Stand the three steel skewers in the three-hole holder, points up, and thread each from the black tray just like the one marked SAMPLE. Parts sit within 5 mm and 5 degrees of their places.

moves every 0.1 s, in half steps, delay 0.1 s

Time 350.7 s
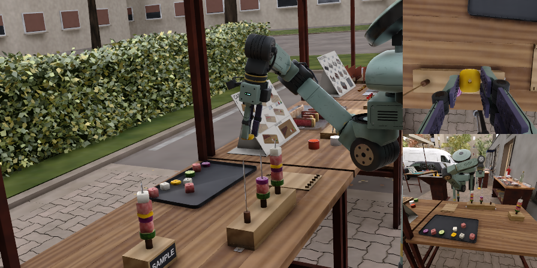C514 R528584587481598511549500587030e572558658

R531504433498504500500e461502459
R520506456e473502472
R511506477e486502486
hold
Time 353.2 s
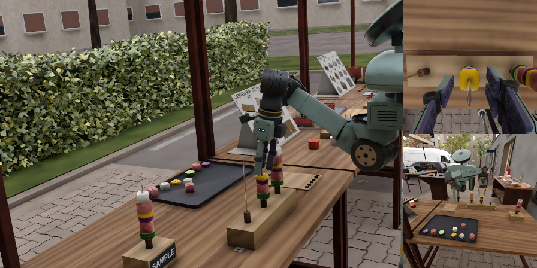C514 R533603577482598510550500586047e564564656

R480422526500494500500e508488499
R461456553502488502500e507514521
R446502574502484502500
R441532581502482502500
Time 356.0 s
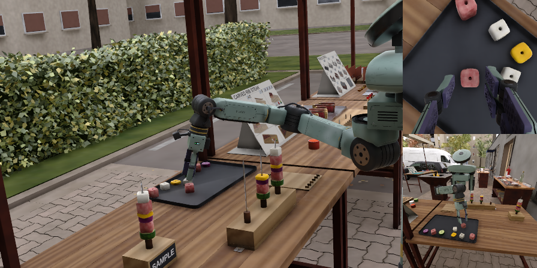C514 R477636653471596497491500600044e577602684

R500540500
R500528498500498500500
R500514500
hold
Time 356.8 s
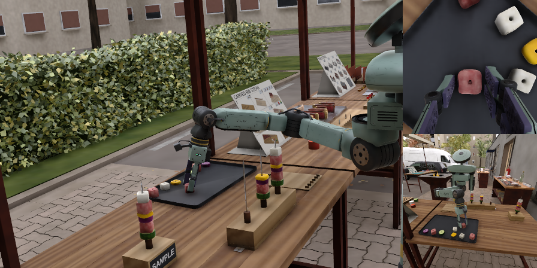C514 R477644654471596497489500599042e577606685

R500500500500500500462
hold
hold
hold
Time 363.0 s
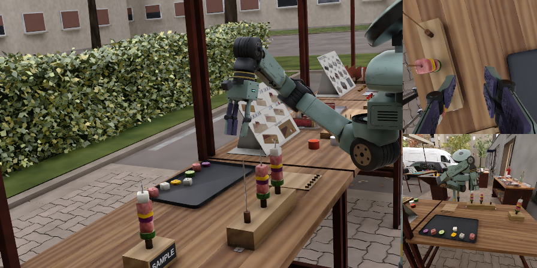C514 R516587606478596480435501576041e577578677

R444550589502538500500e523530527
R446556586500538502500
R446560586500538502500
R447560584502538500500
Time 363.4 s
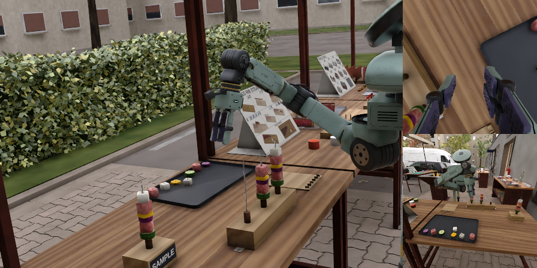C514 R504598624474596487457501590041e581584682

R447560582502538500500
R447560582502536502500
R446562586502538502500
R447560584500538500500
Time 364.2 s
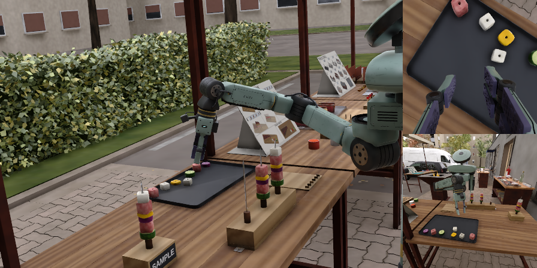C514 R484621656471596501505500600041e582592685

R452554572502532502500
R463540554502524502500
R475528539500518500500
R487514519500510500500
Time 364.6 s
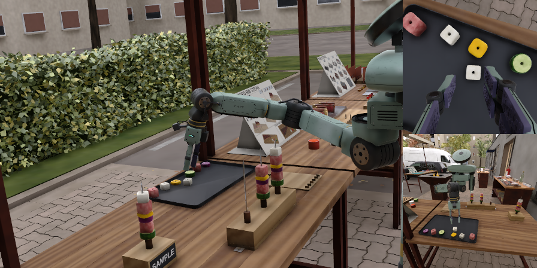C514 R475631670472596507525500597041e578596684

hold
R500500498502500502500
hold
R500500500
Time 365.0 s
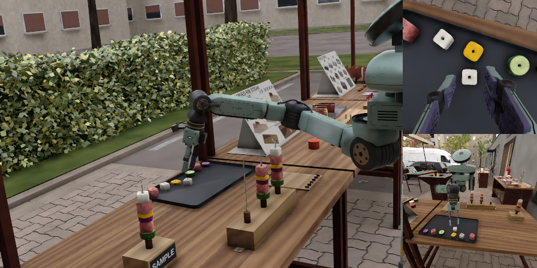C514 R474632671472596508528500596041e577597683

R498504500
R498518500500502500500
R500536498
R500548500500502500500
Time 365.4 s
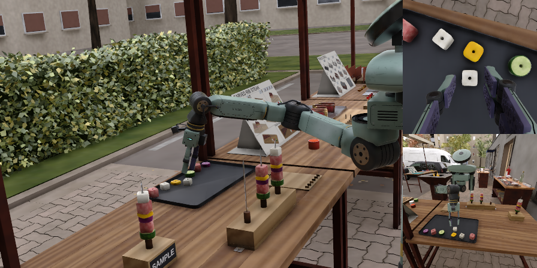C514 R474634671472596508529500596041e577598684

R500550500500504500500
R500540498
R500528498
R500512500
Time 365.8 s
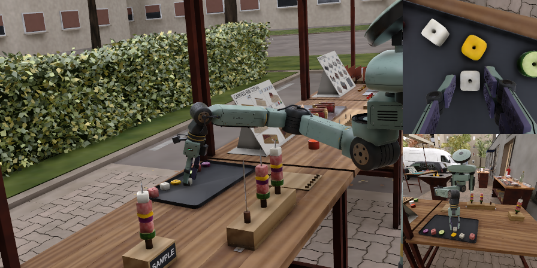C514 R474643671472596509531500595041e578602685

hold
hold
R500500500500500500460
hold
hold
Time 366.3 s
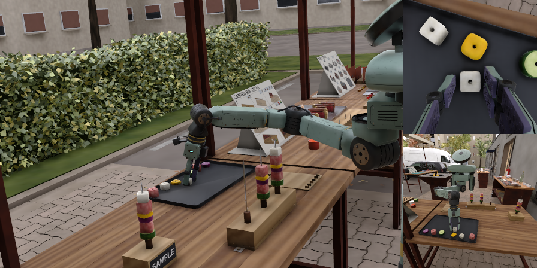C514 R474644671472596509531500595037e578603685

hold
hold
hold
hold
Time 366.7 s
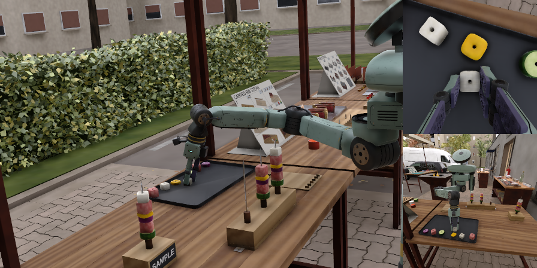C514 R474644671472596509531500595028e578603685

hold
hold
hold
R502472498
R505442493500496500500
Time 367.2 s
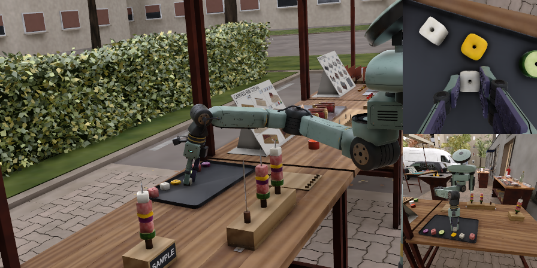C514 R474644671472596509531500595027e578602685

R518416472500488500500
R531414452500480500500
R543422431500470500500
R551434418500464498500
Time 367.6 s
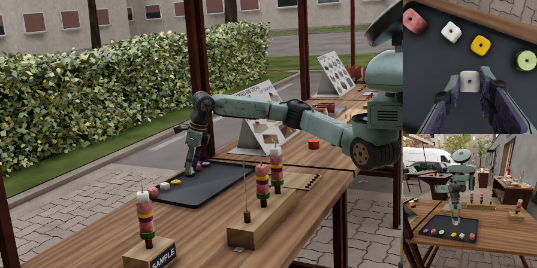C514 R479628664471595506521500598027e580594685

R554442412498462498500
R554442410498462498500e512486502
R556442415498462498500
R556444413498462498500
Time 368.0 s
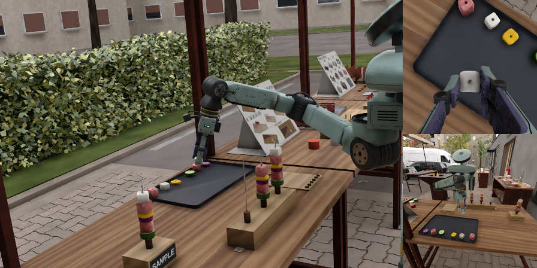C514 R490615646470595499494500600027e583590685

R556442411500460498500
R556442409500460500500
R554442410498462500500
R556442411498462498500
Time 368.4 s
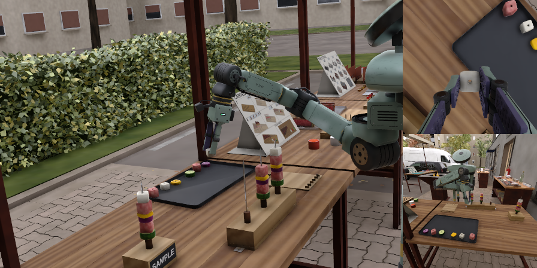C514 R501604629471595491468499595027e582585683

R556442411500460498500
R556444411500460498500e471478474
R556444411498460498500
R556444409498460498500
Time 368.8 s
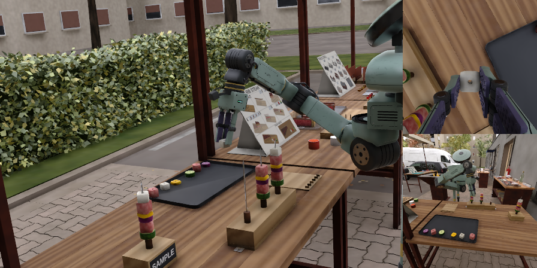C514 R511593613475596485446499584027e579581679

R559454407498462500500
R559466405500462500500
R559482405500464500500
R556496411498466498500
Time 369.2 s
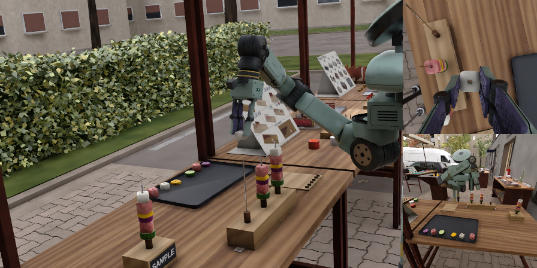C514 R525583591481596478423499564027e571574670

R543504433498476498500
R528506455498484500500
R515506476498492500500
hold
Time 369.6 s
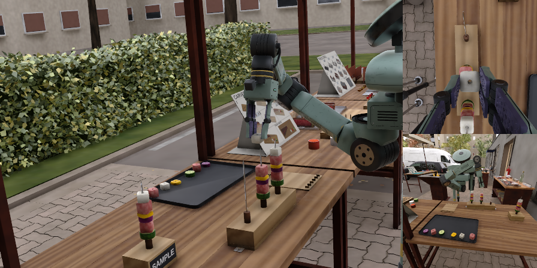C514 R533584579485596475414499551027e567573666

hold
hold
R498510500
R498522500
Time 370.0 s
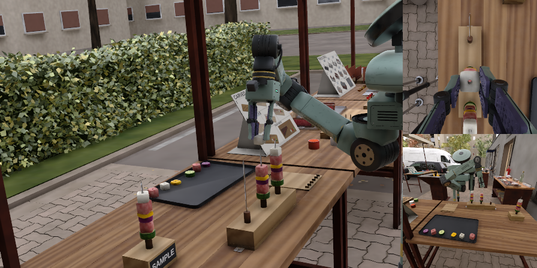C514 R533584578485596474414500551027e567573666

R500528500
R500530500e495522507
R500544500
R500558500
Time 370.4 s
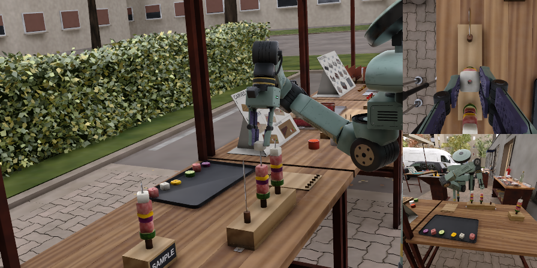C514 R533590578485596474414500551027e567578668

R500554502
R500538500500500500515
R500520500500500500513
hold
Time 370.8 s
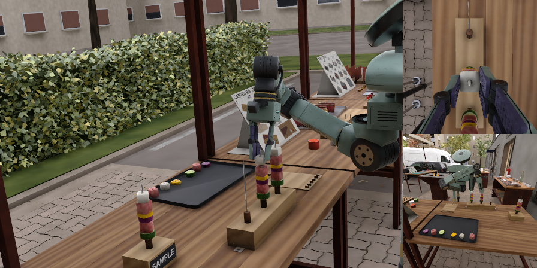C514 R533600578485596475414500551029e567582671

hold
hold
hold
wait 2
R500472500
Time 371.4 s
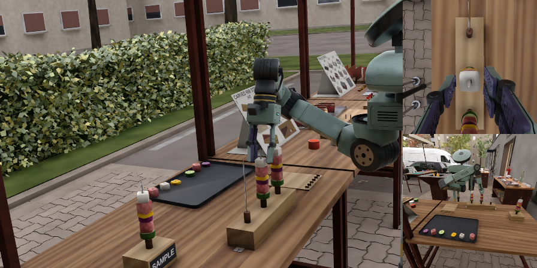C514 R533600578485596475414500551040e567582671

R499444504
R489422523500504500500
R478424545500512500508
R462448574500520500500
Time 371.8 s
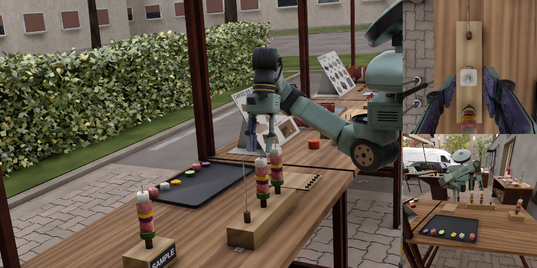C514 R532591580485596475414500552040e568578669

R453480595500524500500
R450506602500528500500e531522536
R450516604502530500500e535522537
R450526600502530500500e554504537
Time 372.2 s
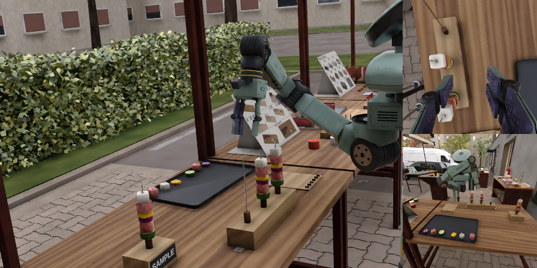C514 R524584598481596477424501565048e574578675

R450534602502532500500e558500536
R450542600500532500500e546512532
R453548597500532502500e533524527
R453552595502532502500e527528524
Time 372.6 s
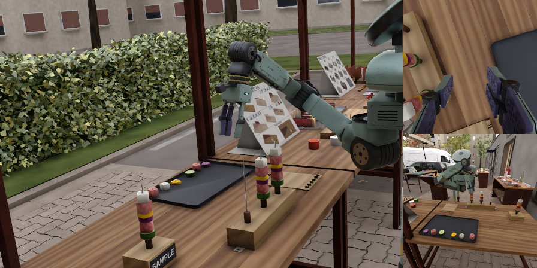C514 R512592621477596482442501581048e585581683

R455550593502534500500
R454550591502532500500
R453550593502532500500
R455550593500532502500
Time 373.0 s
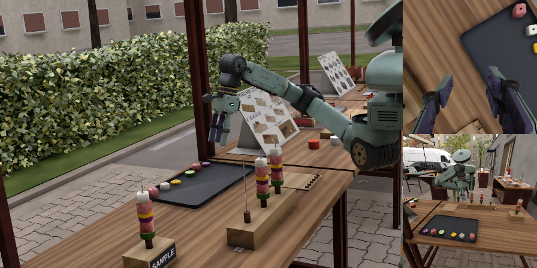C514 R503603640474596489462500592048e589586687

R455550595500534502500
R453550595502534502500
R453550595502532500500
R453550595502532500500
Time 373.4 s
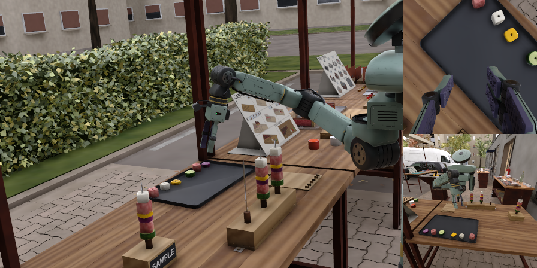C514 R495612657472596494482501598048e590589688

R453552595502532500500
R453550593502532502500
R453550593502534502500
R456546587502532502500
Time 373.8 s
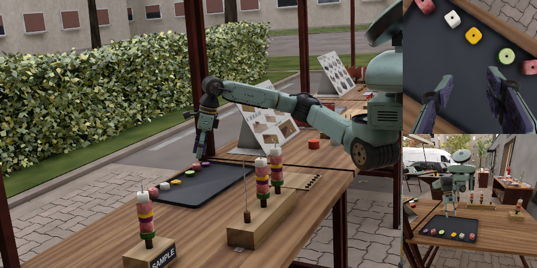C514 R485622677472596501505500600048e587593688

R459544579502528502500
R468534560502520502500
R479522540502514500500
R487510519
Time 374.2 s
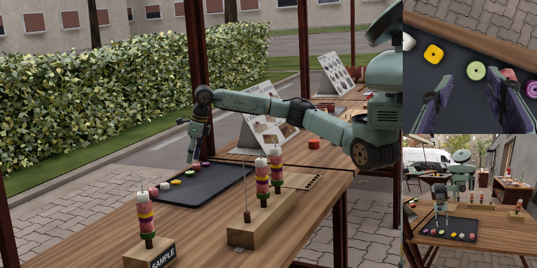C514 R477632694472596507525500597048e580596685

hold
R498498500500500502500
hold
R500502500
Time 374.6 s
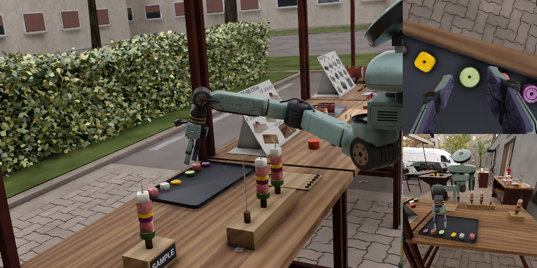C514 R476632696472596508527500596048e580597685

R500520498
R500536498
R500548500
R498548500e503532506
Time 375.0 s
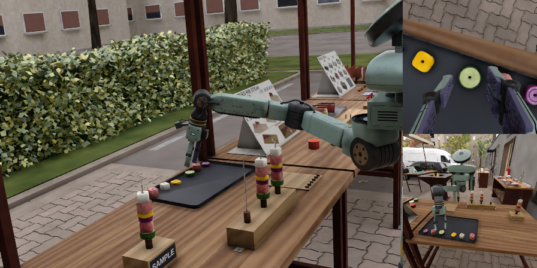C514 R476636696472596508527500596048e581599686

R500540500
R500530500
hold
R500504500
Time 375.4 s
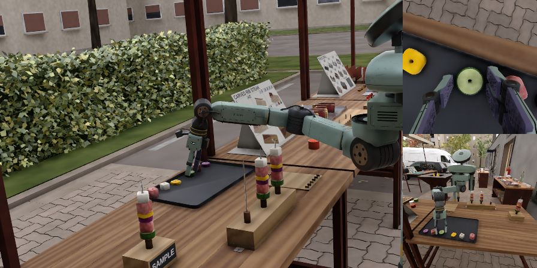C514 R476645696472596508527500596048e581604687

R500500500
R500500500500500500460
R500500500500500500460
R500500500500500500460
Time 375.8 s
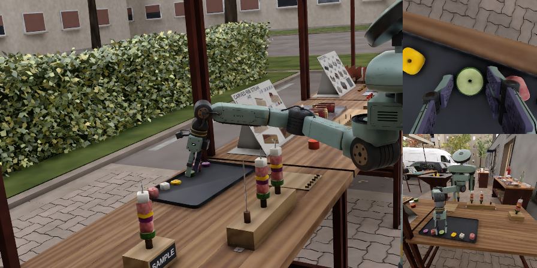C514 R476645696472596508527500596046e581604687

R500500500500500500460
R500500500500500500490
R500500500500500500490
R500500500500500500490
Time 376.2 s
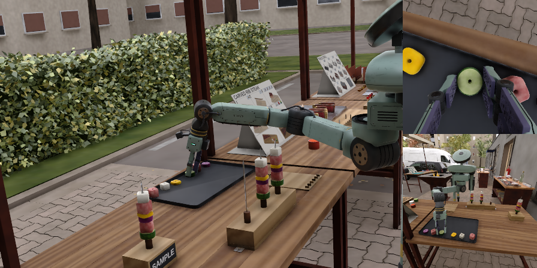C514 R476645696472596508527500596037e581604687

R500500500500500500490
hold
hold
R501472496
R503442490
